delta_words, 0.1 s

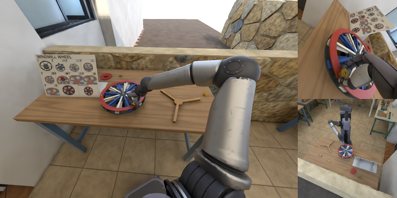R -91 451 401, 1 100 -1, -83 1 56, 17, tips 9 22 104, 20 51 105, 4 52 105, -8 34 51. Base. Head -26 46. Camera 539, 0 72 70, 100 0 0

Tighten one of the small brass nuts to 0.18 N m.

R right 0 cw 24 close 15t506517495i499493498m500493497r500500499 B500500500 E500500
